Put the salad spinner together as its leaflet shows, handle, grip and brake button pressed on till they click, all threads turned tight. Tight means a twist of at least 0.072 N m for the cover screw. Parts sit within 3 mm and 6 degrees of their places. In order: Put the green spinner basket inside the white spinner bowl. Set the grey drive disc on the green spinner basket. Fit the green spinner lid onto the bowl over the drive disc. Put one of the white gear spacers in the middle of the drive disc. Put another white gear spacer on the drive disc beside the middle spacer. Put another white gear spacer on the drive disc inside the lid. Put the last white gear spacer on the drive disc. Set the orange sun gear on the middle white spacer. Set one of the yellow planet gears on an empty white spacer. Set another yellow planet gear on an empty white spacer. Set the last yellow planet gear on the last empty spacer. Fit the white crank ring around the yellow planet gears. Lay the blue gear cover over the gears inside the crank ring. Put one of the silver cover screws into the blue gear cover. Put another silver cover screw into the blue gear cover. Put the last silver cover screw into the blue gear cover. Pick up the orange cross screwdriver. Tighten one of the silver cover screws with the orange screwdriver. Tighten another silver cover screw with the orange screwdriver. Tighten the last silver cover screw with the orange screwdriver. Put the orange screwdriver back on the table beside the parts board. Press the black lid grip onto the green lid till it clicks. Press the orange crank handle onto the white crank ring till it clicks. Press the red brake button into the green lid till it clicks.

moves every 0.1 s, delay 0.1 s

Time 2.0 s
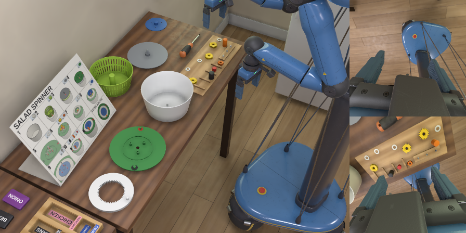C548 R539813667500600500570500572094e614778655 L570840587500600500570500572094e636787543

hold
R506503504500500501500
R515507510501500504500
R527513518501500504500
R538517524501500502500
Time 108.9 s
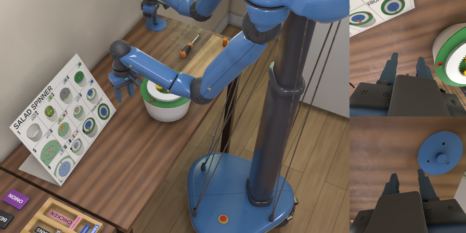C548 R468854717500600500533500595042e524791658 L449826562500600500582500557041e521790537

R509509544501503500500
R507506531500503500500
R504502516
R501500505
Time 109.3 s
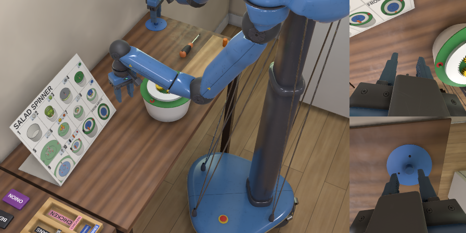C548 R472858734500600499537501593042e519782673 L449826563500600500582500557041e521790537

hold
R499499500
R499501500
R499510500
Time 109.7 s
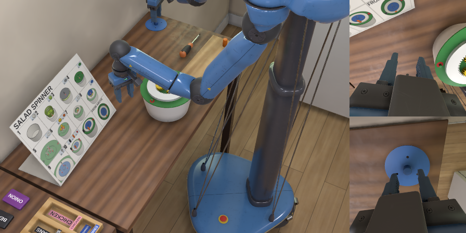C548 R472858735500600500537500593042e519782673 L449826562500600500582500557041e521790537

R499519499501500500500
R499518499
R499511499
R500505500
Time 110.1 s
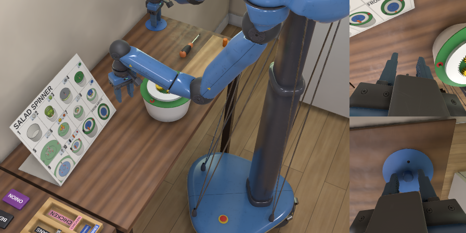C548 R471865734500600500537500593042e517781674 L449826562500600500582500557041e521790537

hold
hold
R500499500500500501460
R500499500500500500460
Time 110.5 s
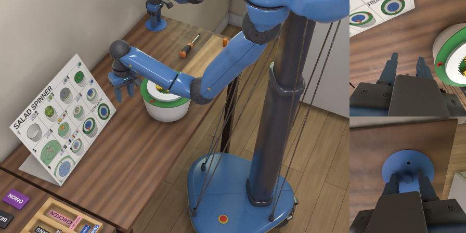C548 R471866734500600500537500593042e517781674 L449826562500600500582500557041e521790537

R500500500500500500460
hold
R501500499500500500462
hold
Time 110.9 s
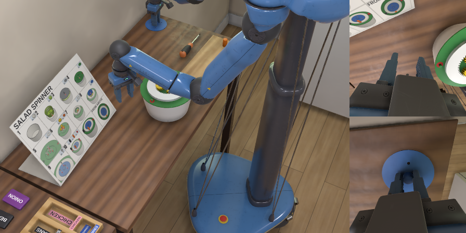C548 R471866734500600500537500593021e517781674 L449826562500600500582500557041e521790537

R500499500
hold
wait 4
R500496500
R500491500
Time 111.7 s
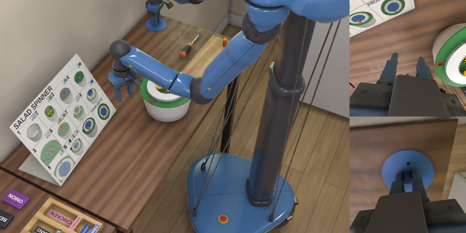C548 R471866734500600500537500593020e517781674 L449826562500600500582500557041e521790537

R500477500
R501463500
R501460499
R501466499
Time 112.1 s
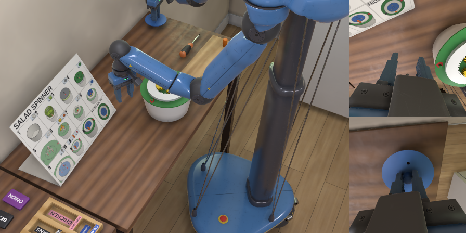C548 R471854735500600501537499593021e520784671 L449826562500600500582500557041e521790537

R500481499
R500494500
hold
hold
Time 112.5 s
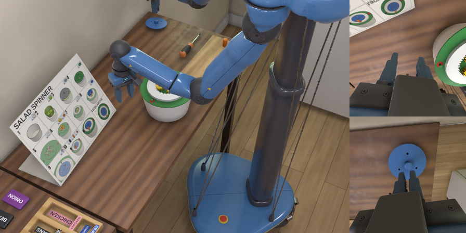C548 R471847734500600501537500593000e520784671 L449826562500600500582500557041e521790537

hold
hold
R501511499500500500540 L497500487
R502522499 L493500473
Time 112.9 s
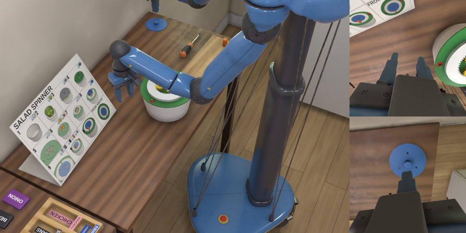C548 R471847734500600501537499593000e520784671 L448826562500600500582500557041e521790536

R502525500 L489500461
R501522500 L488500455
R501513499 L490501460
L493501470
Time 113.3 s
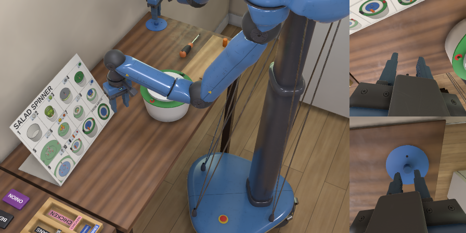C548 R472858734500600500537500593040e520783672 L444826545500600500582500557041e519790530

L496500484
hold
hold
hold
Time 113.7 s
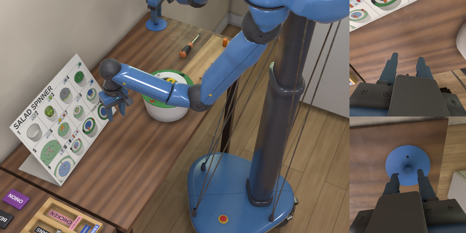C548 R472858734500600501537500593040e520783672 L443827539500600500582500557041e519790528

R500500500
R500500500
R500506500
R499517500
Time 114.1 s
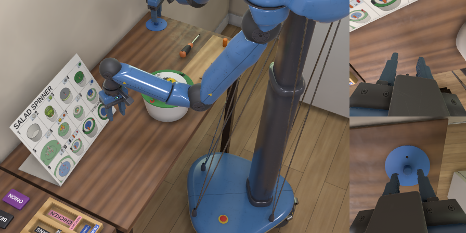C548 R472858734500600500537500593040e519783672 L443826539500600500582500557041e519790528

R500520500499500500500
R500515500
R500508500 L500499500
hold
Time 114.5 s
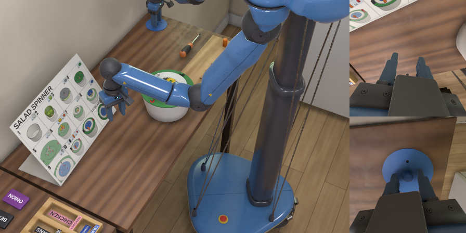C548 R472866734500600499537500593040e518781674 L443826539500600500582500557041e519790528

hold
R500499500500500500460
R500500500
hold
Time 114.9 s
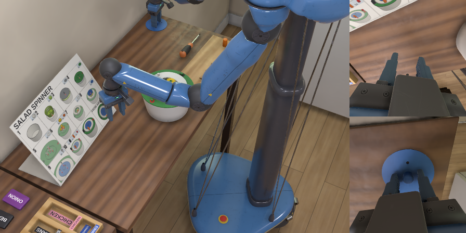C548 R472866734500600500537500593040e517781675 L443826539500600500582500557041e519790528

hold
hold
hold
hold
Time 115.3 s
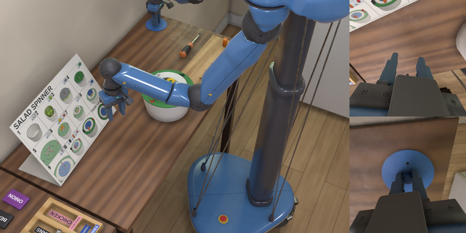C548 R472866734500600499537500593020e517781675 L443826539500600500582500557041e519790528

hold
R500496500
R500492500
R500483500
R501476500
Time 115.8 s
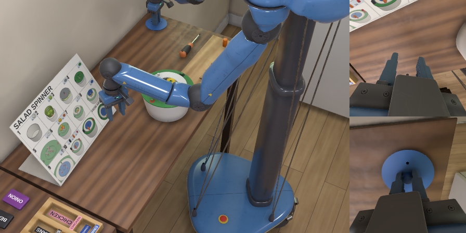C548 R472864734500600500537500593020e518782673 L443826539500600500582500557041e519790528

R501475499
R501479499
R500487500
hold
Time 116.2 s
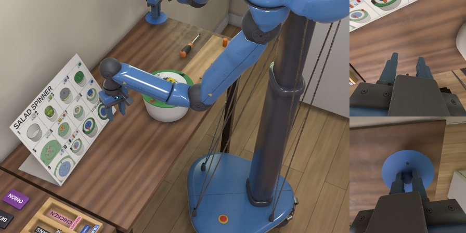C548 R472854734500600500537500593020e520783671 L443826539500600500582500557041e519790528

hold
hold
B497501500
B489504500
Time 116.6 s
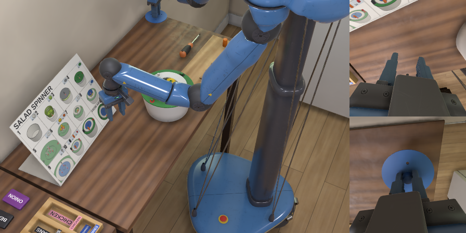C548 R472854734500600499537500593020e520783671 L443826539500600500582500557041e519790528

B477508500
B466512500
B456515500
B448518500
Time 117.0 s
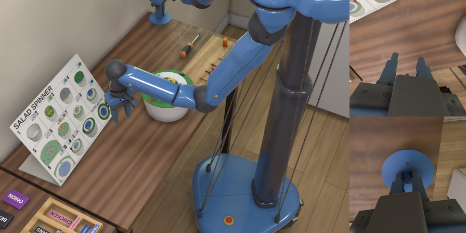C548 R482854731501600499537500593020e534783668 L453827536501600500582500557041e533790525

B443520500
B441521500
B441520500
B445519500
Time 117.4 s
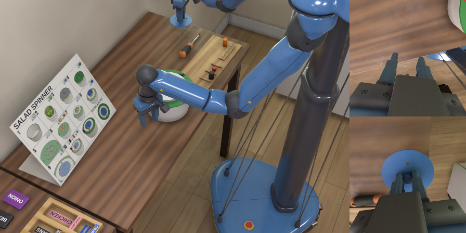C548 R510853724500600500537500593020e561783661 L480826529500600500582500557041e559790517

B450518500
B457515500
B466512500
B476508500
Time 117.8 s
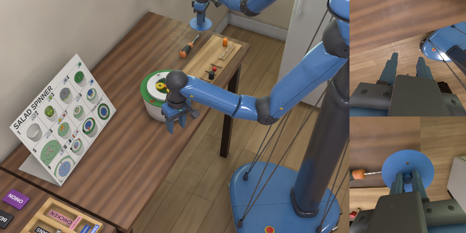C548 R532853718500600500537500593020e581783655 L503826523499600500582500557041e579790512

B488504500
hold
hold
hold
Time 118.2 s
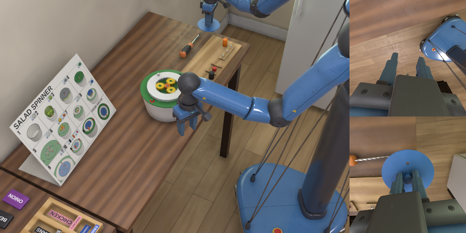C548 R536853717500600500537500593020e584783654 L507826522499600500582500557041e583790511

hold
hold
B500500500
R502497499
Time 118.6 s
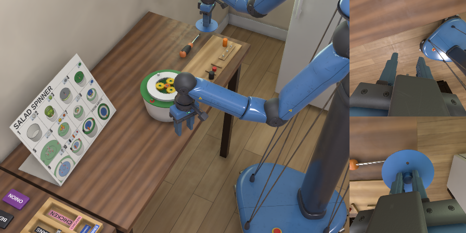C548 R535854717500600499537500593020e583783655 L506826522500600500582500557041e582790511

R499495499
R494488491500499500500
R490481479500497500500
R486480462500495500500
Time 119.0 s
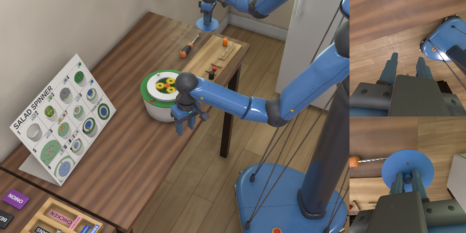C548 R534850714500600500536500593020e584786651 L506826522500600500582500557041e582790511

R482483448500493500500
R479486441500492500500
R478488440499492500500
R477489440499492500500
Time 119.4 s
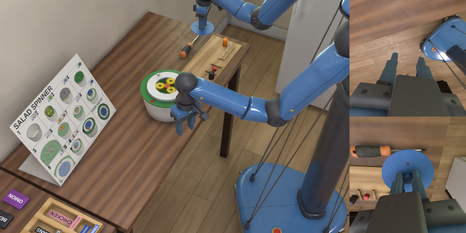C548 R526842692500600501526500597020e586791637 L506826522500600500582500557041e582790511

R477489441499492500500
R477490441499492499500
R477490440499492500500
R477489440499492500500
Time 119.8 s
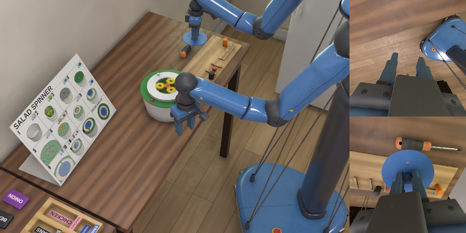C548 R518838669500600500516500599020e586793630 L506826522500600500582500557041e582790511

R477489440500492500500
R476489440500492500500
R477489440499492500500
R477489440499492500500
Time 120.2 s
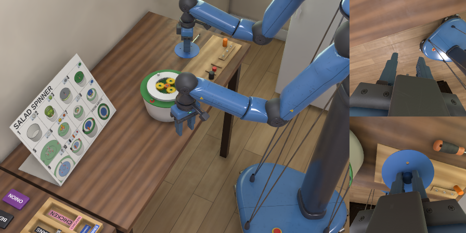C548 R507833639500600501502499600020e581793620 L506826522500600500582500557041e582790511

R477490441499492500500
R477490441499492501500
R477490441500492501500
R477491442500492500500
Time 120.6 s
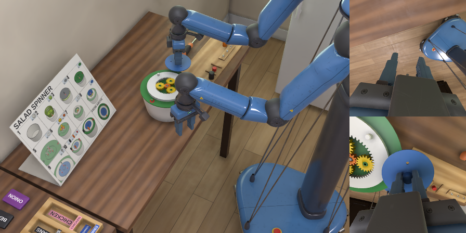C548 R497829613500600500490500599020e573790612 L506826522500600500582500557041e582790511

R479494445499493500500
R484503458499495500500
R490510473499496500500
R495510488
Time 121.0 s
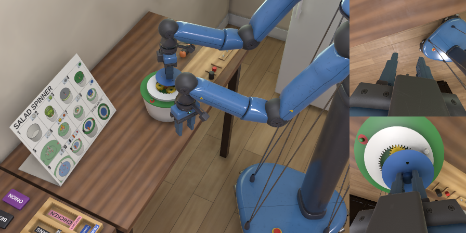C548 R489828592501600500481500598020e566785605 L506826522500600500582500557041e582790511

R499507497
R501504501500500501500
R501501501
hold
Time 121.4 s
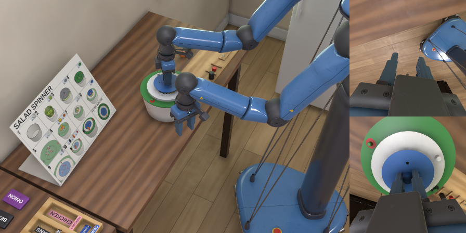C548 R489831590500600500479500598020e566785604 L506826522500600500582500557041e582790511

hold
R500503500500500499500
R500506500
R500507500
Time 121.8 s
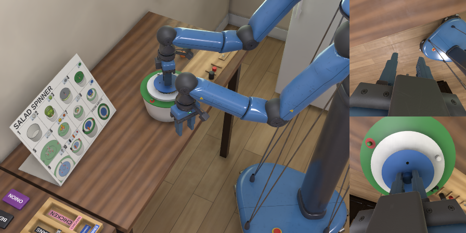C548 R489832590501600500479500598020e566785604 L506826522500600500582500557041e582790511

R500505500
R500503500
hold
hold
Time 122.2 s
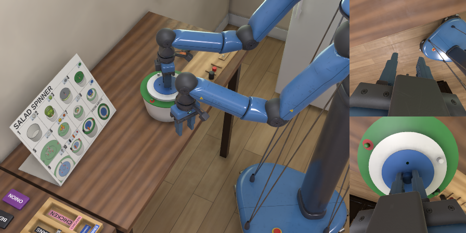C548 R488834590501600500479500598020e566785604 L506826522500600500582500557041e582790511

R500500500500500500512
hold
hold
hold
hold
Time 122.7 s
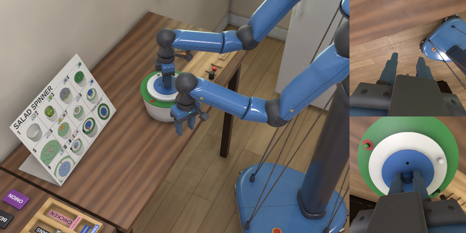C548 R488834590501600500479500598032e566785604 L506826522500600500582500557041e582790511

hold
R501498500
R501490500
R502482502500500500488
R506480508
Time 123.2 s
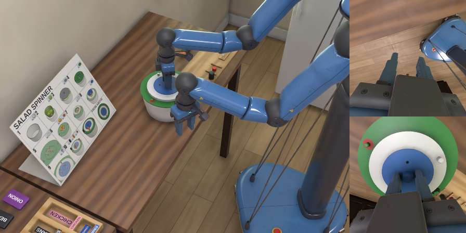C548 R489833590501600500479500598032e566785604 L506826522500600500582500557041e582790511

R513485516500501500500
R523495528
R532504539
R537511545500501500500
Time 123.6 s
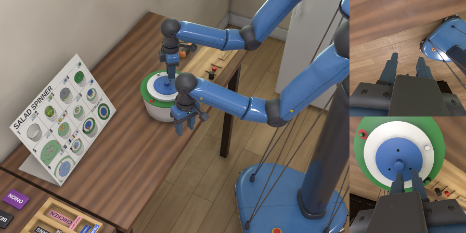C548 R496827600500600500480500598020e574790610 L506826522500600500582500557041e582790511

R539514547
R539515546501501500500
R538516546501501499500
R537517546501501499500
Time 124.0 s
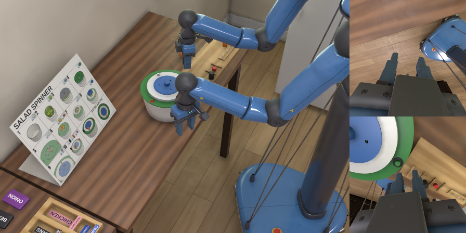C548 R513833620500600500482500598020e591796616 L506826522500600500582500557041e582790511

R537517546500501500500
R538518546500501500500
R538518545501501500500
R537518546501501500500
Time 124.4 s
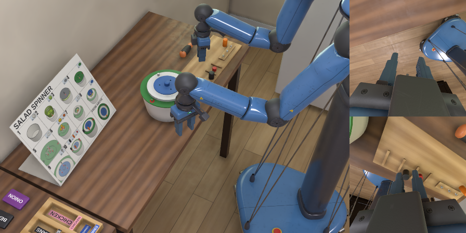C548 R529841641500600499483501599020e605799617 L506826522500600500582500557041e582790511

R537519545501501500500
R536521543501501500500
R532522540501501500500
R524520531501501499500
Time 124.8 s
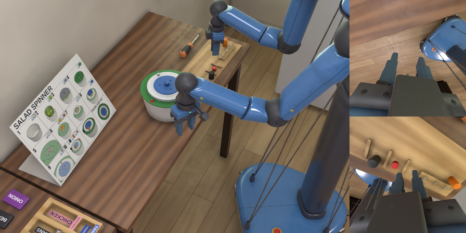C548 R545849660500600499485501599020e611799616 L506826522500600500582500557041e582790511

R516517521
R508511511
hold
hold
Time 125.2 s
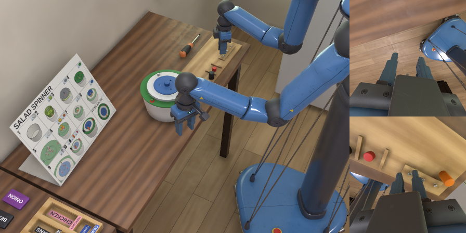C548 R551856668500600500485500599020e611799616 L506826522500600500582500557041e582790511

hold
hold
R500509501
R500518502
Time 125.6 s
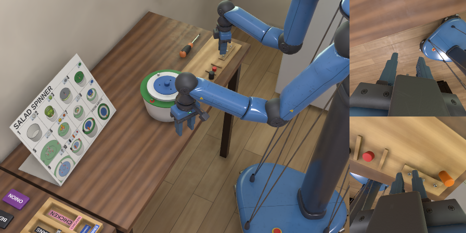C548 R550856668500600500485500599020e611799616 L506826522500600500582500557041e582790511

R500517502
R500511501
hold
hold
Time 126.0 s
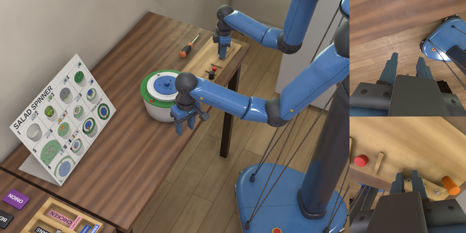C548 R550862668501600500485500599020e611799617 L506826522500600500582500557041e582790511

R500500500500500501480
hold
hold
hold
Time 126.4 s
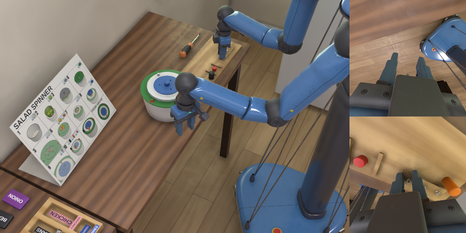C548 R550863668500600500485500599017e611799616 L506826522500600500582500557041e582790511

hold
hold
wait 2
R500492500
R499484498
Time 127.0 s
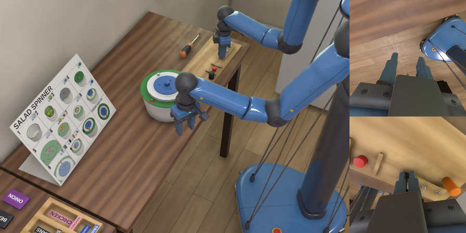C548 R550861668500600500485500599008e611799616 L506826522500600500582500557041e582790511

R492475490
R482469480
R471469469
R463472460
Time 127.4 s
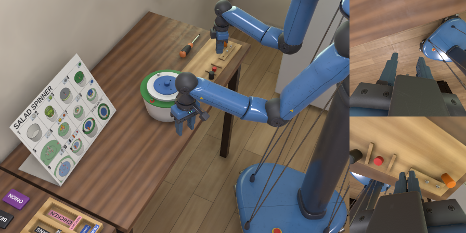C548 R543849660500600501485499599008e610799616 L506826522500600500582500557041e582790511

R459476456
R457478455
R457479455
R457480455
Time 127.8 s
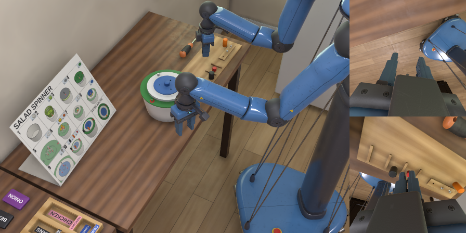C548 R527840643500600501485499599008e603799618 L506826522500600500582500557041e582790511

R457481454
R457481454
R457482454
R457482454
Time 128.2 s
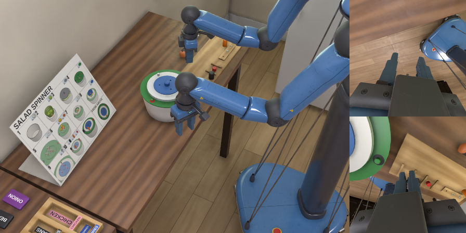C548 R506831620500600501485499599008e583794615 L506826522500600500582500557041e582790511

R457483454
R457485454
R458489455
R460495458
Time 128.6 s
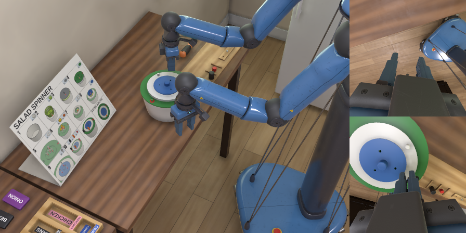C548 R488825599500600501485500599008e565785608 L506826522500600500582500557041e582790511

R471509469
R482520482
R492517492
R498507499
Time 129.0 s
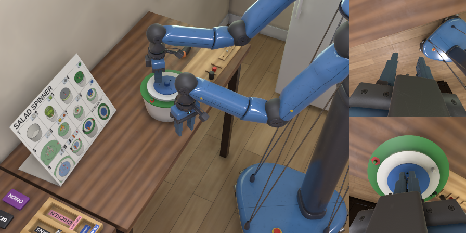C548 R479830589500600500485500599008e558779603 L506826522500600500582500557041e582790511

hold
hold
hold
hold
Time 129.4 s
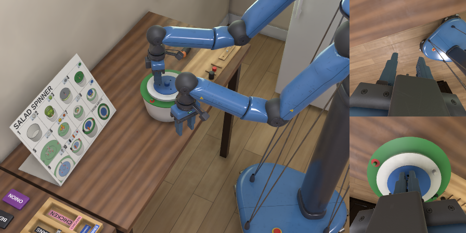C548 R479830590500600500485500599008e558779603 L506826522500600500582500557041e582790511

R500502500
R500503499
R500505499
R500507500
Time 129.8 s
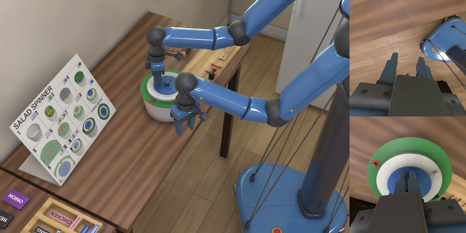C548 R479832589500600500485500599008e558779603 L506826522500600500582500557041e582790511

hold
hold
hold
hold
R500502501
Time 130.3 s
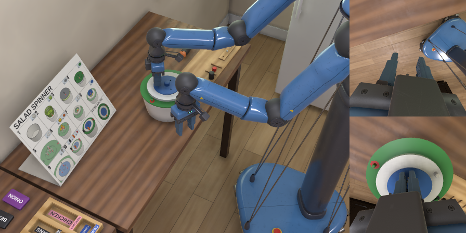C548 R479833589500600500485500599008e558779603 L506826522500600500582500557041e582790511

hold
R500502500
hold
hold
R501499499
